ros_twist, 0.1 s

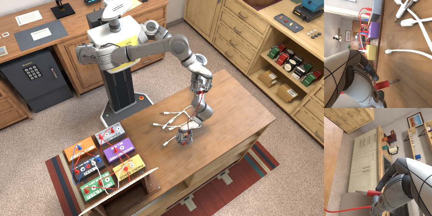R 763 59 495, 40 -30 -86, 60 80 1, 2, tips 17 37 122, 19 62 124, 7 48 70, -11 46 61. L 779 17 44, 57 -43 -70, 46 88 -16, 13, tips 16 -30 122, 18 -71 123, 7 -47 80, -11 -43 71. Base. Camera 1166 -433 1288, -45 32 -83, 56 83 2

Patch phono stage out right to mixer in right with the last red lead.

right_twist: {linear: {x: 0.000, y: 0.000, z: 0.000}, angular: {x: 0.00, y: 0.00, z: 0.00}}
right_gripper: {position: 0.000}
right_thumb: {thumb_x: 0.000, thumb_y: 0.000, thumb_z: 0.000}
right_index: {index_x: 0.000, index_y: 0.000, index_z: 0.000}
right_middle: {middle_x: 0.000, middle_y: 0.000, middle_z: 0.000}
right_ring: {ring_x: 0.000, ring_y: 0.000, ring_z: 0.000}
left_twist: {linear: {x: 0.000, y: 0.000, z: 0.000}, angular: {x: 0.00, y: 0.00, z: 0.00}}
left_gripper: {position: 0.013}
left_thumb: {thumb_x: 0.000, thumb_y: 0.000, thumb_z: 0.000}
left_index: {index_x: 0.000, index_y: 0.000, index_z: 0.000}
left_middle: {middle_x: 0.000, middle_y: 0.000, middle_z: 0.000}
left_ring: {ring_x: 0.000, ring_y: 0.000, ring_z: 0.000}
cmd_vel: {linear: {x: 0.000, y: 0.000}, angular: {z: 0.00}}
